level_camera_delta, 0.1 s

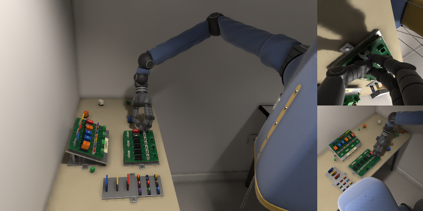R -32 696 1054, 10 76 -64, 82 -42 -38, 0, tips 0 -6 175, 15 11 177, -15 4 176. Base. Camera 748, 3 47 88, 100 -7 0

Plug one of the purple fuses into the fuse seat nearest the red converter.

R500506498500500500501t500516492i500479490m500489494 B500500500
